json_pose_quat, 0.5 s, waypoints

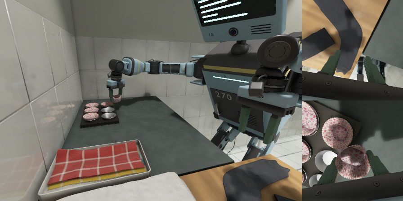R 574 -492 83, 4 -8 -100, -91 -41 -1, 63. L 421 237 162, 0 0 -100, -10 -100 0, 55. Base. Camera 844 383 357, -50 -81 -30, -86 52 3
{"right": {"position": [0.574, -0.492, 0.083], "rotation": [0.023, 0.840, -0.541, 0.041], "gripper": 0.063}, "left": {"position": [0.421, 0.237, 0.162], "rotation": [0.002, -0.999, 0.049, -0.002], "gripper": 0.055}, "base": [0.000, 0.000, 0.000]}

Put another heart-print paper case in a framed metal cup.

{"right": {"position": [0.631, -0.388, 0.077], "rotation": [0.021, 0.875, -0.481, 0.042], "gripper": 0.060}, "left": {"position": [0.421, 0.237, 0.163]}}
